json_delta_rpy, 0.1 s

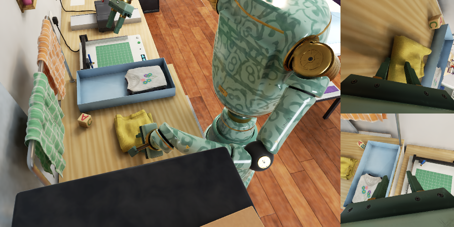R 460 -426 204, 56 14 -81, 23 -97 0, 50. L 544 65 29, 22 -59 -78, -15 -81 57, 40. Base. Camera 678 562 795, -29 -57 -76, -90 44 1

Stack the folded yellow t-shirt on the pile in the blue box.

{"left": {"position": {"x": -0.3, "y": -1.0, "z": -1.2}, "grip": 0.27}}
